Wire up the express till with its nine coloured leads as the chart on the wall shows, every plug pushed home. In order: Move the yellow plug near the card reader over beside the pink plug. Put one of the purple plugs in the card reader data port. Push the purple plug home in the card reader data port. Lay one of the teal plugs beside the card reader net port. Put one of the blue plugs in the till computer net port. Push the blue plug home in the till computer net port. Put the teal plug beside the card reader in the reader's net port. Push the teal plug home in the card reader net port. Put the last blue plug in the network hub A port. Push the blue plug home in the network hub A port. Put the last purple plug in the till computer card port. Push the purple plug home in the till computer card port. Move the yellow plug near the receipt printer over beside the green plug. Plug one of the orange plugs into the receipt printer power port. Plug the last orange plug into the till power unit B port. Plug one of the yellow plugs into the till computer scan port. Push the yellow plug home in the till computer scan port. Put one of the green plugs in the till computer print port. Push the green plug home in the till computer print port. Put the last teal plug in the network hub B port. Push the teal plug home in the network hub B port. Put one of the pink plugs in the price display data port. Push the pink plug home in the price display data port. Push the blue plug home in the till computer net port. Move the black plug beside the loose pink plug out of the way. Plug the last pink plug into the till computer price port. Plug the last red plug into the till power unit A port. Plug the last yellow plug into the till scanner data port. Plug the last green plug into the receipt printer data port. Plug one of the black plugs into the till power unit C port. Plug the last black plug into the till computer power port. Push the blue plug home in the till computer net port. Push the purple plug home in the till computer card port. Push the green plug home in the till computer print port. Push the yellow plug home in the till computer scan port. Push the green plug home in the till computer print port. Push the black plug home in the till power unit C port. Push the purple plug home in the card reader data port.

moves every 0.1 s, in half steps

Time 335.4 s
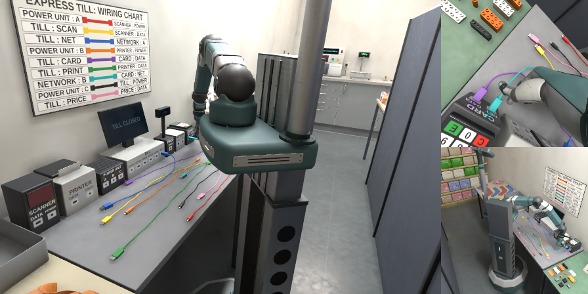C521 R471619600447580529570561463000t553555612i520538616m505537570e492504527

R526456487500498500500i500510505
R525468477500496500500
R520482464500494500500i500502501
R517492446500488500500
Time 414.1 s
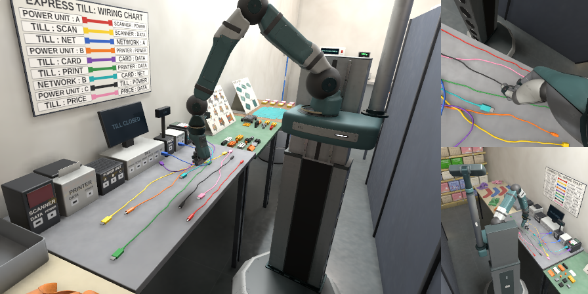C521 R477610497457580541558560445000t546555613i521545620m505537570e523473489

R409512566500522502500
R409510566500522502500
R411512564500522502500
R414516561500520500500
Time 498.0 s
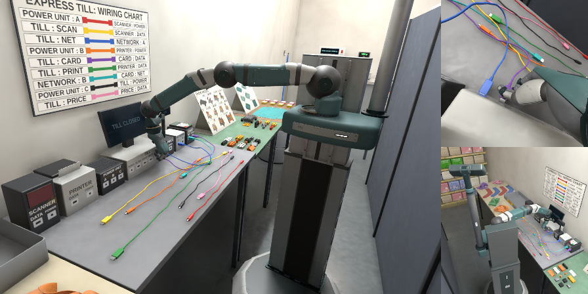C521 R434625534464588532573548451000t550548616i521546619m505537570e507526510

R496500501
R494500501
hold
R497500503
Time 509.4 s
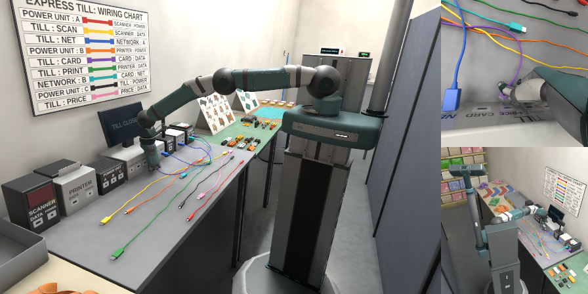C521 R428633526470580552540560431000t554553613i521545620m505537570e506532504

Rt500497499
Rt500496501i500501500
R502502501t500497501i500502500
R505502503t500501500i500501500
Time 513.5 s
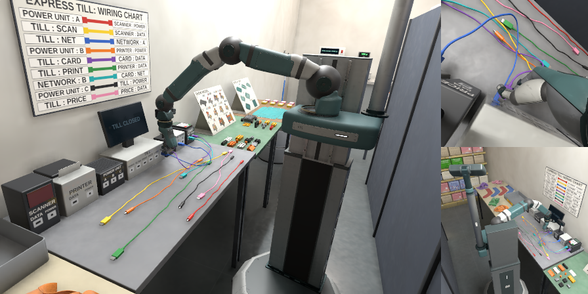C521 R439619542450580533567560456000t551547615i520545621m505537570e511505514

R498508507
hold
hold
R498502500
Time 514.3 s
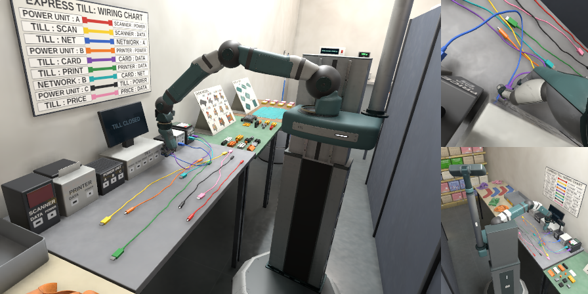C521 R439622543449580532567560457000t551548615i520545621m505537570e511508515

R500504500
R500506500
R498506500
hold
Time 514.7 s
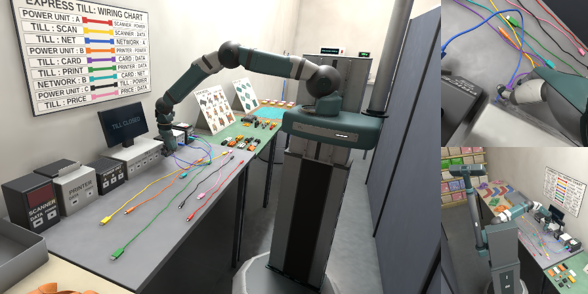C521 R439623543449580532568560457000t552547615i520545620m505537570e510509515

R500502500
R500502500
hold
Rt494508499i500501500
Rt493511498i501503500
Rt494512497i501504501
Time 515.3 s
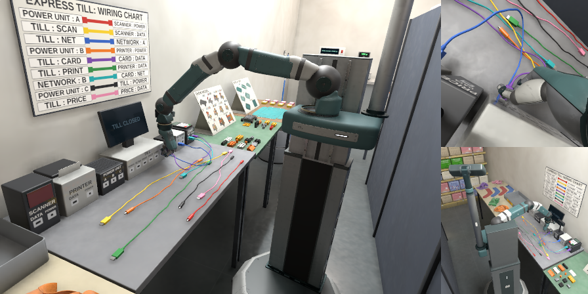C521 R438623544449580532567560457000t551549615i520546620m505537570e510509515

R500502500t495511497i501503500
Rt496508498i500501500
Rt496505500i500498499
hold
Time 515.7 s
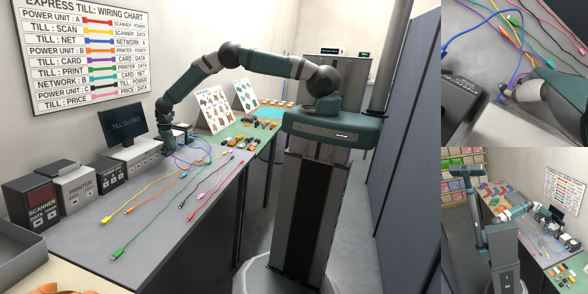C521 R438622544449580532567560457000t551552614i521548620m505537570e510509515

Rt490496504i500497499
Rt490494505i499496499
Rt490494504
Rt491494504i499496499
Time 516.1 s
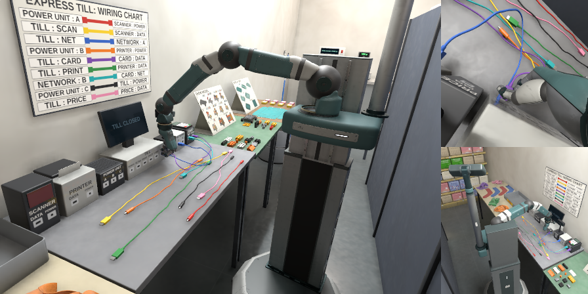C521 R439623544449580532568560457000t550547617i520545620m505537570e510509515

Ri500498499
Rt492497503
Rt492500502i501501500
hold
hold
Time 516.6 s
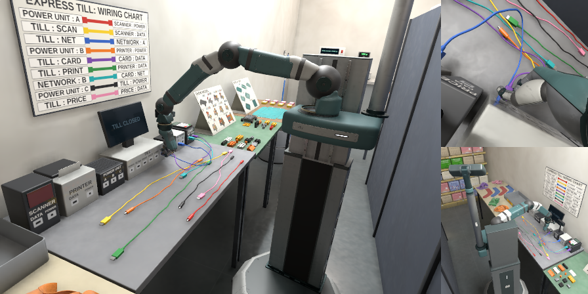C521 R439623543449580532567560457000t549545617i520544620m505537570e510509515

hold
R501496498
R505492495
R502494485
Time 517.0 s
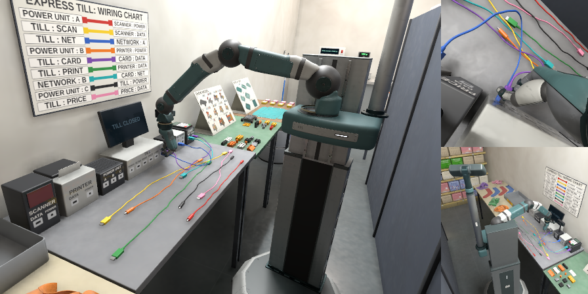C521 R439622543449580532567560457000t549544617i521546620m505537570e511508515

R500498473500498500500
R493498465
R490500461500498500500
R492504469500496498500
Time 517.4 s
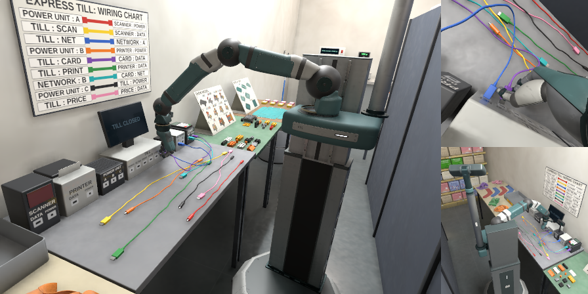C521 R438622535449580531568560458000t548544618i521547621m505537570e510507511

R492508477
R493516489
R493520498
R496514501
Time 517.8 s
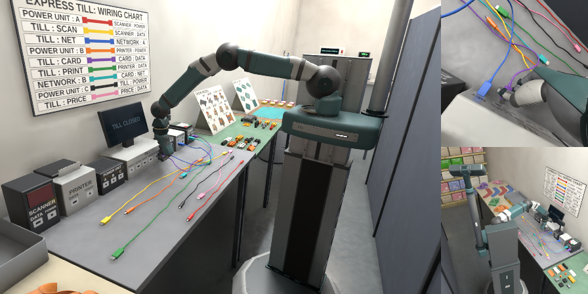C521 R436625533449580531569560459000t548544618i521547621m505537570e509510510

R500504500500500502500
hold
hold
hold
Ri500496497
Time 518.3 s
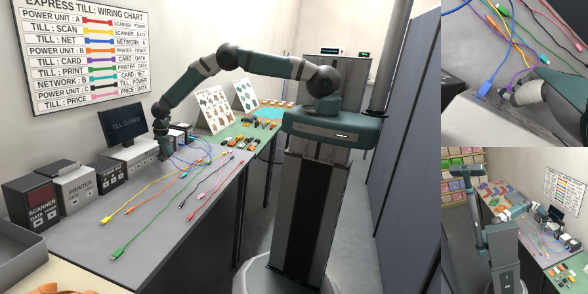C521 R436625533448580531568560459000t548544618i521547621m505537570e509510510

R500500500i499495496
Ri499494495
Ri499494496
Rt492502501
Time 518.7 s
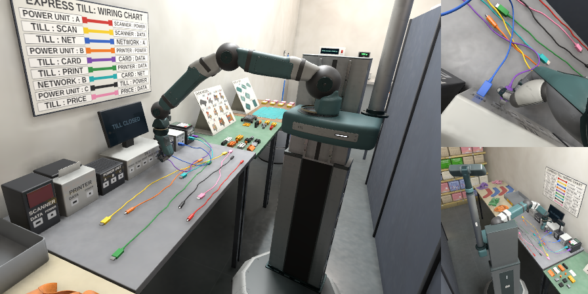C521 R436625533448580531568560459000t548544617i519543618m505537570e509510510

hold
Rt492502501i501500500
hold
Ri501500500
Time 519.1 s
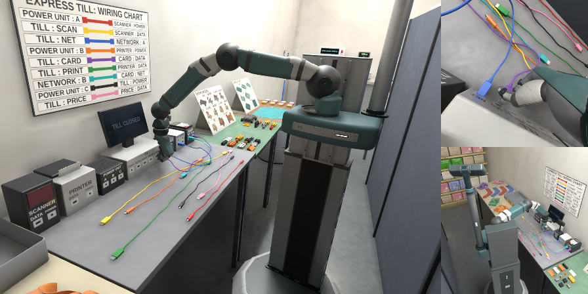C521 R436625533448580531568560459000t548545617i520545619m505537570e509510510

Ri501498499
Ri500496498
Ri500493496
hold
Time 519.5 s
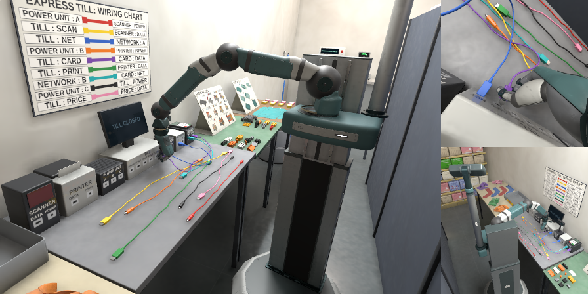C521 R436625533448580531568560459000t550542617i522543618m505537570e509510510

hold
hold
hold
hold
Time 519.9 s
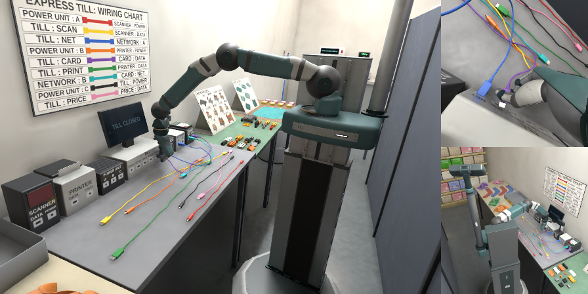C521 R436625533448580531568560459000t550539619i519537614m505537570e509510510

R506500499t494505500i502503502
R511500495
R509500496
hold
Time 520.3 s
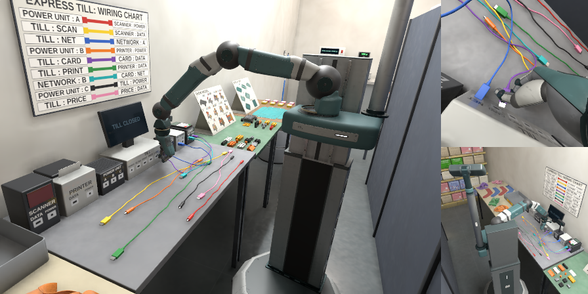C521 R438625533448580531568560459000t550539618i519537614m505537570e509509509

hold
Rt497503500
hold
hold
hold
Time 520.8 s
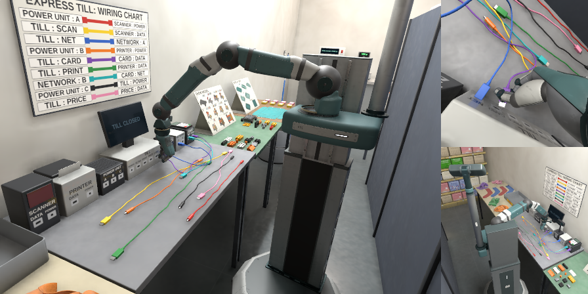C521 R438625533448580531568560459000t551539618i520538614m505537570e509509509

Ri502503502
hold
hold
Ri502503502
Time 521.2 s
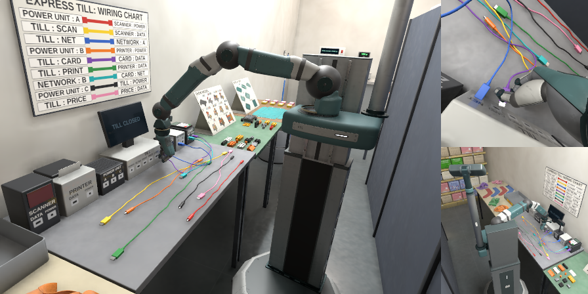C521 R438625533448580531568560459000t551539618i520538615m505537570e509509509

hold
hold
R504486509500506500500
R507476519500512500500
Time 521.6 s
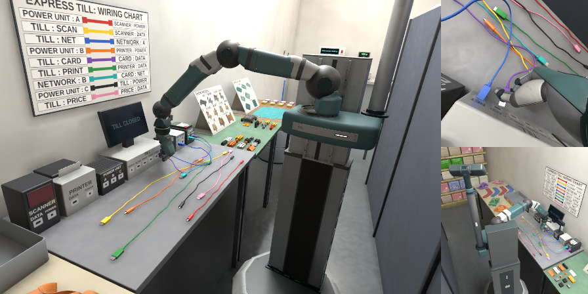C521 R438623534449580533567560457000t551539618i520539615m505537570e509508510

R508480525500514500500
R507490529500516500500
R504496532500518500500
R502500532500518500500
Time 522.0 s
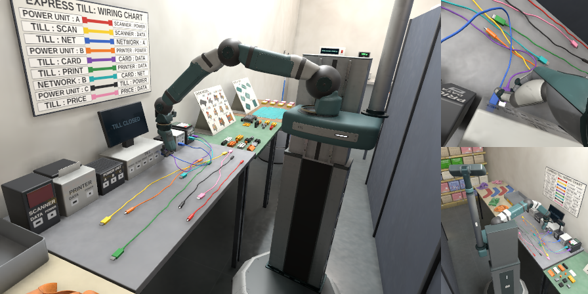C521 R440622541454580539561560449000t551539618i520539615m505537570e510507513

R502506524500514500500
R499510513
R499510504500502500500
hold
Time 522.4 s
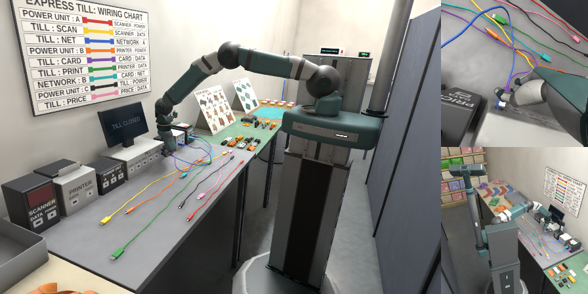C521 R440623543456580541559560446000t551539618i520539615m505537570e510509514

hold
Rt501500500
Rt501500500i502503502
Rt499500500
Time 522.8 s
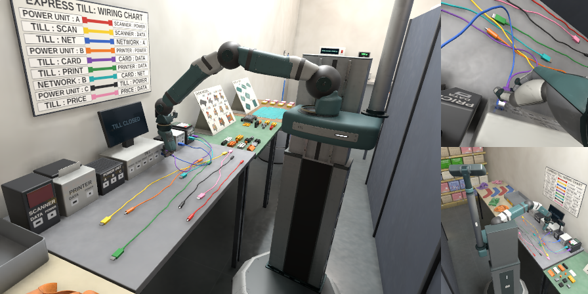C521 R440623543456580541559560446000t553539618i521541616m505537570e510509514

Ri501503502
Rt498500500
hold
hold
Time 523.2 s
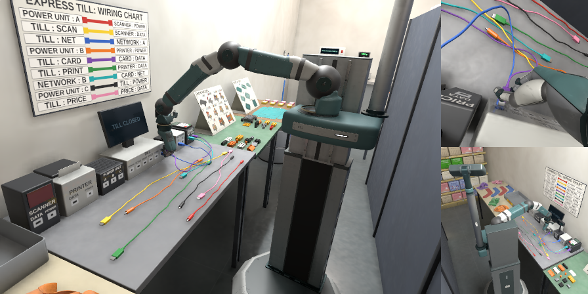C521 R440623543455580541559560446000t553539617i521542617m505537570e510509514

hold
hold
Rt497500501i500501500
hold
Ri500502500
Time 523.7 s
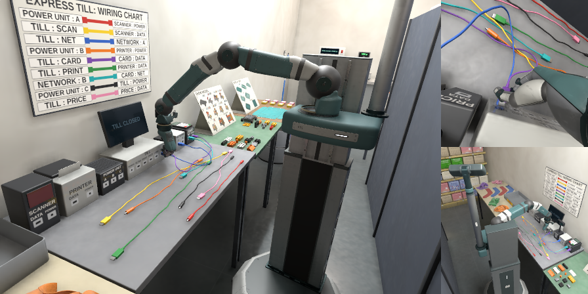C521 R440623543455580541559560446000t552539617i521542617m505537570e510509514

Ri500501500
hold
hold
hold
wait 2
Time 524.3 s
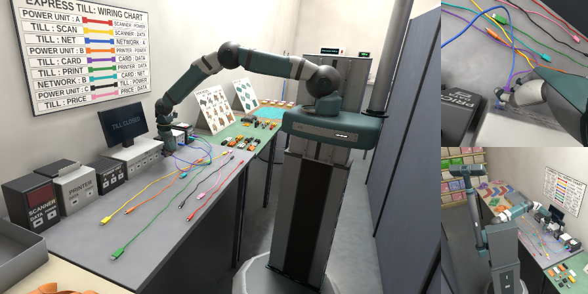C521 R440623543455580541559560446000t552539617i521542616m505537570e510509514

R498502500
R496504501
R496506501
R499506502
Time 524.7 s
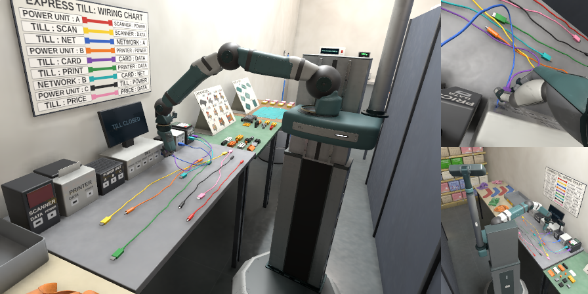C521 R439624543455580541559560446000t552539618i521542616m505537570e510510514

hold
R500504500
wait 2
R501498498
R502494493
